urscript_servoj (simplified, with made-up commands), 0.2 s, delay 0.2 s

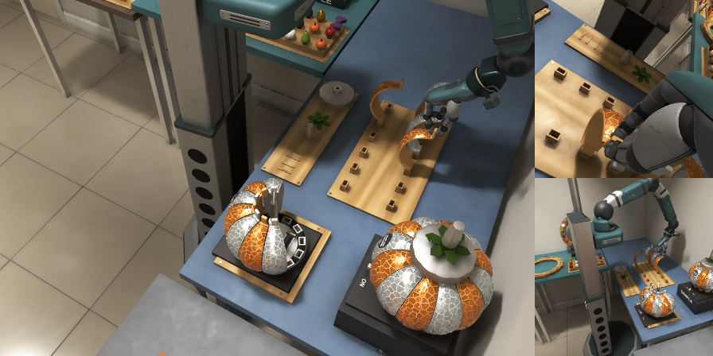R joints -1 63 87 60 -162, 493 -14 176, 9 -18 -98, -97 22 -13, 0, tips 15 39 124, 16 55 125, 6 44 69. Torso joints 935. Base. Camera 419 -863 978, -23 56 -79, 92 38 0
servoj([-0.0240, 1.0977, 1.5270, 1.0494, -2.8318])
rq_move(255)
set_thumb([0.015, 0.039, 0.124])
set_index([0.016, 0.055, 0.125])
set_middle([0.006, 0.044, 0.069])
set_torso([0.935])
set_base([0.000, 0.000, 0.0000])

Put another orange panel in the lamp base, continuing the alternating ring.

servoj([-0.0250, 1.0607, 1.5484, 1.0644, -2.8308])
set_thumb([0.016, 0.048, 0.121])
set_index([0.018, 0.047, 0.121])
set_middle([0.006, 0.044, 0.065])
